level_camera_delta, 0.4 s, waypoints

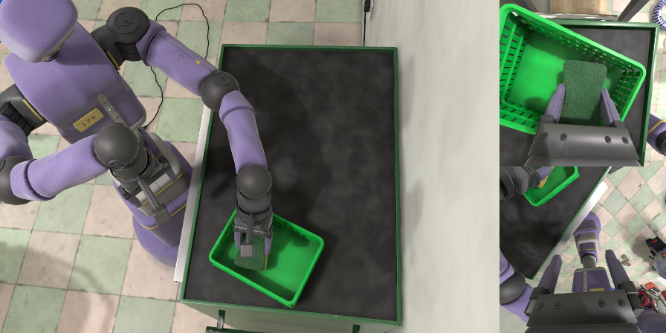R -263 751 292, 0 100 0, -78 0 -62, 68. L -100 934 225, -11 88 -46, -97 0 23, 51. Camera 1950, -10 91 40, 99 11 0

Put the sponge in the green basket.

R500500500 L500515500500500500517
